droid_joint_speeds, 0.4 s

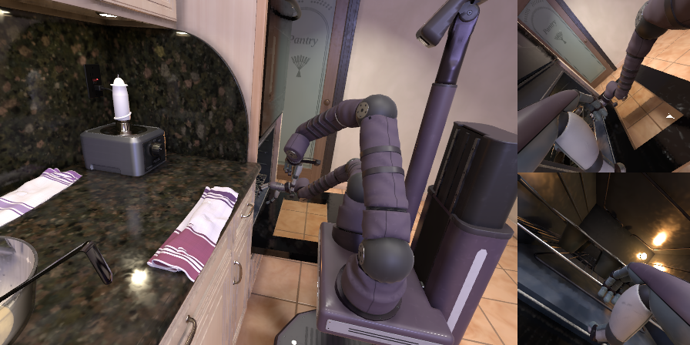R joints -81 -74 -131 78 -125 -32 30, 492 -718 -27, 58 0 -81, 81 0 58, 44, tips 15 12 139, 21 72 140, 4 68 139, -13 73 136, -28 76 121. L joints -84 50 -27 91 61 30 -74, 312 -374 252, 7 -14 -99, 1 99 -14, 84, tips 15 7 139, 24 -92 141, 6 -91 140, -9 -32 70, -23 -31 63. Torso joints 347. Camera 260 774 748, 17 -91 -37, -98 -21 7

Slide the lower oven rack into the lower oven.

[0.05, 0.01, 0.01, 0.04, 0.01, -0.01, -0.03, 0.58, 0.000, 0.000, 0.000, 0.000, 0.000, 0.000, -0.001, 0.003, -0.001, 0.000, 0.000, 0.000, 0.000, 0.000, 0.000, 0.00, 0.00, 0.00, 0.00, 0.00, 0.00, 0.00, 0.27, 0.000, 0.000, 0.000, 0.000, 0.000, 0.000, 0.000, 0.000, 0.000, 0.000, 0.000, 0.000, 0.000, 0.000, 0.000, 0.000]
